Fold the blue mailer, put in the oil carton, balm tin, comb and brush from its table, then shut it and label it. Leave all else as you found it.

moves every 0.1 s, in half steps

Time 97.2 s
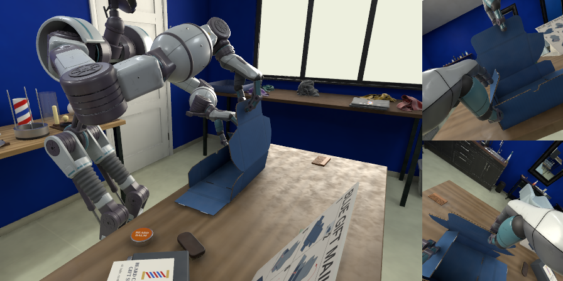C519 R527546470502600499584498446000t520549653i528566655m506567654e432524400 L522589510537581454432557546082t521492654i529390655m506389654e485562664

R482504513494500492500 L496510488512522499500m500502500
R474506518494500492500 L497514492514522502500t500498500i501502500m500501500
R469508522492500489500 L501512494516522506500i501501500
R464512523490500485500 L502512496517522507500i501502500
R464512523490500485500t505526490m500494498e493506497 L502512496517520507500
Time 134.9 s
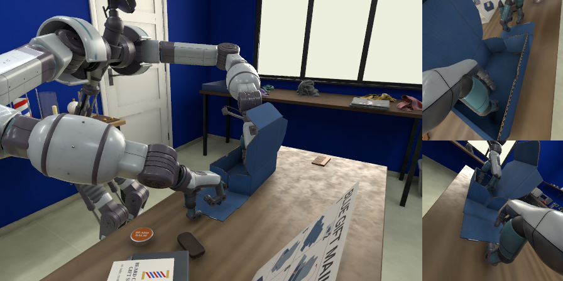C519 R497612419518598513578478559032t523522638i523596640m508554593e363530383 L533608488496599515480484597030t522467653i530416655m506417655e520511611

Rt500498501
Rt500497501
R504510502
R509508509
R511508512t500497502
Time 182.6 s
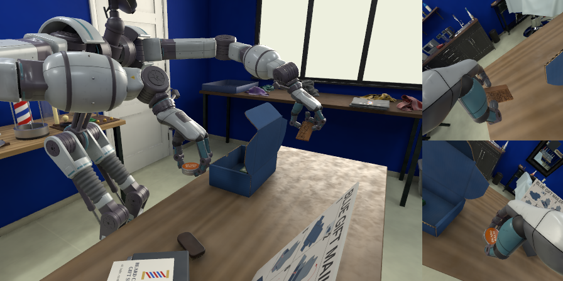C519 R486580429500600500583500445047t521523653i531591655m506589654e366512381 L593580520502600500420501560027t524474634i525409636m509445582e516498633

R590508618 L381496532501496504500e475482576
R589510613e657536522 L381500532t500490497i502511496m500499498e476490570
R584510605e647528531 L380496531501498504500e473492566
R577510595e632524539 L378494532500496503500e474494560
R566512581e611522539 L377498533501496502500e475498554
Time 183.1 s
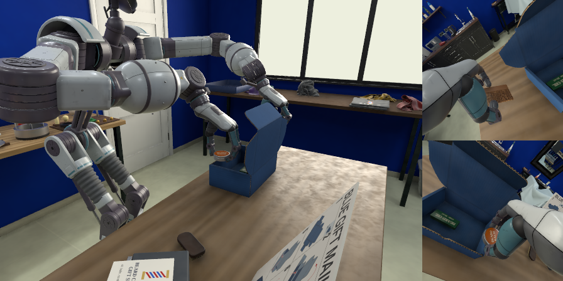C519 R509583458500600500583500445047t521523653i531591655m506589654e408521388 L561578529501600500418501557027t524474634i525409636m509444580e509495653

R558520562 L387500530502496503500e478502545
R548554527 L429502518e487500524
R541592496t503518497
R528602485 L498502497
R512592489e497534507
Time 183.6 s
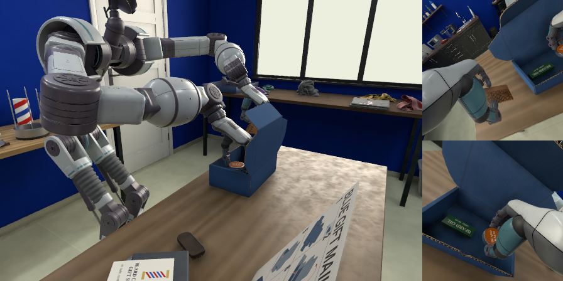C519 R521600465499600500583501445047t522523653i531591655m506589654e421531395 L545578533500600500417500555027t524474634i525409636m509444580e505495660

R501556494e495518503
R499524498
R497514500
R499514498t500513498i499491498m500496499
R500510497t500504500i500497500m500499500 L502500499
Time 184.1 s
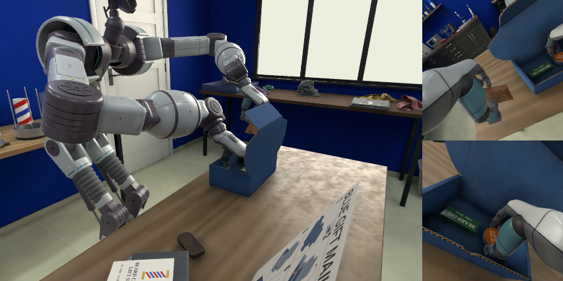C519 R521609465500600500584500445047t522522653i530591655m505589654e421534396 L545578533500600501417500555027t524474634i525409636m509444580e505495659

Rt500499500i500501500m500501500
hold
Ri500501500m500501500
Rt500499500i500501500m500501500
Rt500497500i500503500m500503500
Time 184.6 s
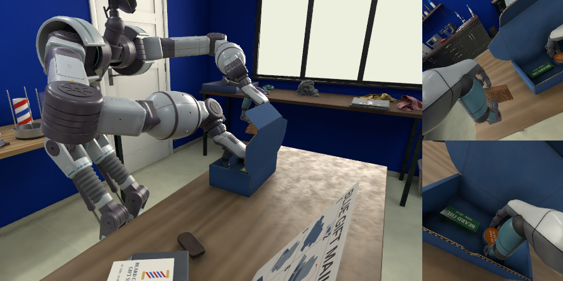C519 R521609465500600500584500445051t522520653i531593655m505591655e421534396 L545578533500600501417500555027t524474634i525409636m509444580e505495659

Rt500493500i500508500m500509500
Rt500493500i499509500m500509500
Rt499496500i499509500
Rt499500500i499503500
Rt499502500i500499500
Rt500502500i500497500m501501500
hold
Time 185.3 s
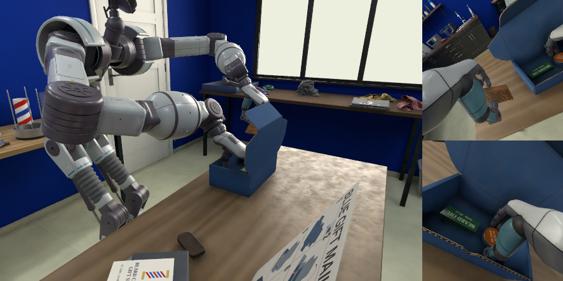C519 R521609465500600500584500445064t521516653i530601655m506600655e420534396 L545578533500600501417500555027t524474634i525409636m509444580e505495659

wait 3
R498500501
hold
R498500501
hold
hold
R498466501500498500500
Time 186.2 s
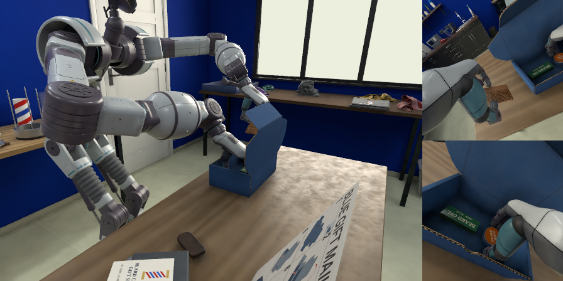C519 R521609465500600500584500445064t521516653i530600655m506600655e420534396 L545578533500600501417500555027t524474634i525409636m509444580e505495659

R493430505e496466488
R480398509500496500500e491452484
R467392509501490502500e478450479
R459416480501476502500e439452465
R454454445500464500500t500501500i500499500m500498500e399456456 L496502491
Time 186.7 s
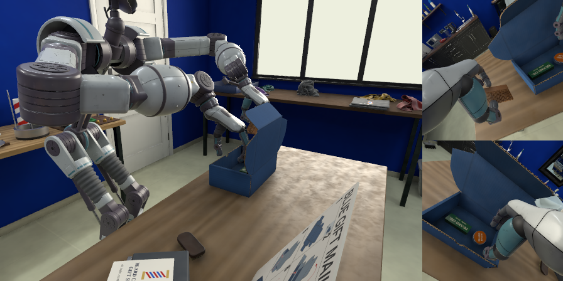C519 R514585463500600499590500457064t521516653i530600655m506600655e414523390 L545578533500600500417500555027t524474634i525409636m509444580e505495659

R447474410500458500500t500503500i500498500m500499500 L474502445
R439480389501456502500t500501500i500499500 L450502398e542502410
R431484375503454500500t500503500i500498500m500499500 L441506375e548504388
R429486371503454500500t499500500i500500499 L446508371e544506379
R434490378502456499500 L454520376e538514373
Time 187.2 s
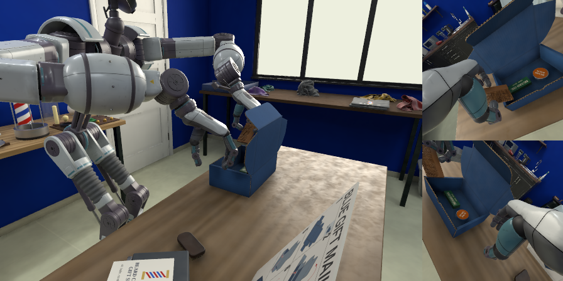C519 R497581433499600499600501497060t521518653i530598654m506598655e373512381 L533580505500600501417500555027t524474634i525409636m509444580e515497637

R446490384502458499500t500499500i500501500 L465526380e530518372
R459496389502460499500 L485554405e520536396
R475498388502462499500 L509574433e511548429
R484502387501462502500 L521588461e505556455
R487502387501462502500 L519588482e502556474
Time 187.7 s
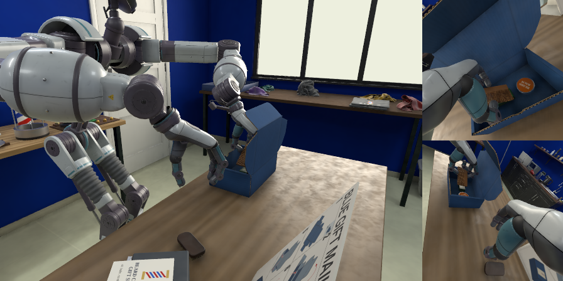C519 R488580403500600500594500534061t521517653i530599655m506598655e354508382 L532597485500600501417499555027t524474634i525409636m509444580e520506612

R487506387500464500500 L514578495e499546488
R483524389500468500500 L506550501
R485548403500474500500 L501524502
R491576445498486501500 L501516502
R497580482 L501514502t501493499i501508498m500500499
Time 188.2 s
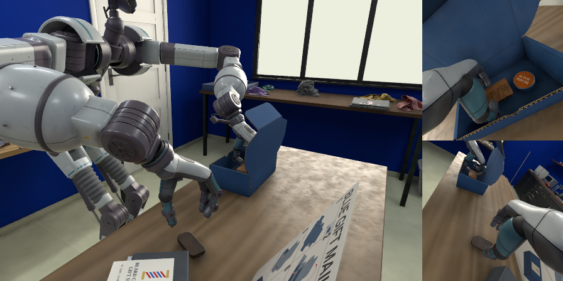C519 R485592381500600501584499554061t521517653i530599655m506598655e357510381 L533607484500600500417500555028t524475634i525409635m509444580e520514609

R501550502 Lt500498500i500502500m500500499
Lt500501500i500499501m500500501
L501506502i500499500m500500501
Lt500501500i500498500
Lt500502500i500498500
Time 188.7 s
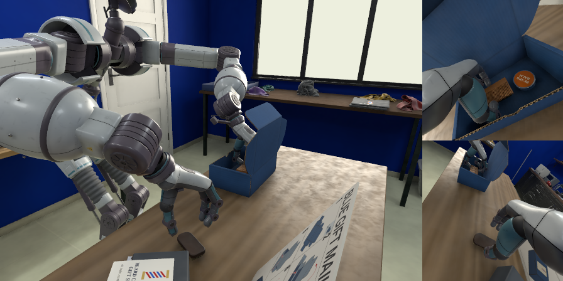C519 R485596381500600500584500554061t521517653i530599655m506598655e359512381 L533608485500600500417500555029t524476634i525408636m509444580e520514609

Lt499504504i499496505
Lt498509510i498493510m500501505
Lt498508510i498497507m500500507
Lt498505506i499498504m500500507
Lt499502503i499500501m500500507
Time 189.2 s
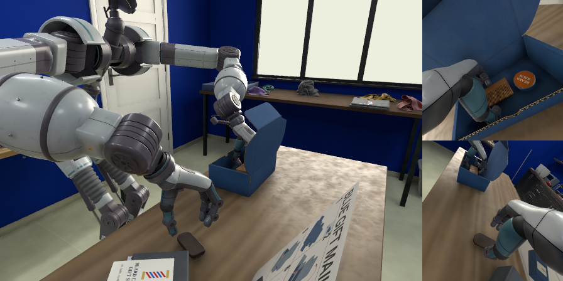C519 R485596381500600500584500554061t521517653i530599655m506598655e359511381 L533608485500600500417500555041t522484644i523402644m509444587e520514609

Lt497500501m500501506
Lt500499499
Lt501498498
Lm500500501
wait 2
L497470502
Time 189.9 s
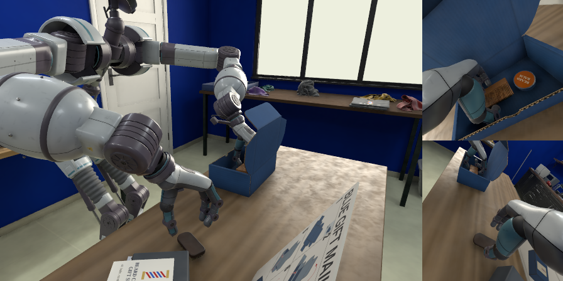C519 R485596381500600500584500554061t521517653i530599655m506598655e359511381 L533608485500600500417500555039t522482643i522401645m509445593e520514609

L493434505500502500500e502458513
L486404512500506500500e501436529
L477394526500508500500e497430541
L488412552500510500500e491440567
L505442580501512502500e484458592
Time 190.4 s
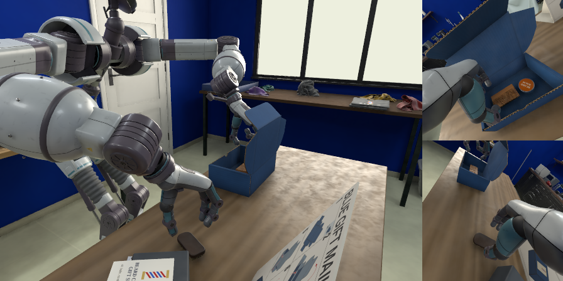C519 R485596381500600500584500554061t521517653i530599655m506598655e359511381 L530586491501600500420501560039t522482643i522401645m509445593e519500620

L526462604501514502500e474470613
L538472620501516502500e464476633
L542472622500514503500e456476629
L540470619500510503500e450476621
L540464613500508500500e446478611
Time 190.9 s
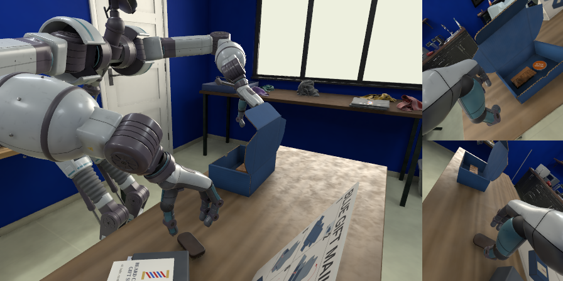C519 R485596381500600500584500554061t521517653i530599655m506598655e359511381 L539576521501600500428501569039t522482643i522401645m509445593e509493652

R499502498 L536468604501506502500e449486594
L523482564e469496553
L509494520e489498520
Le500494500
hold
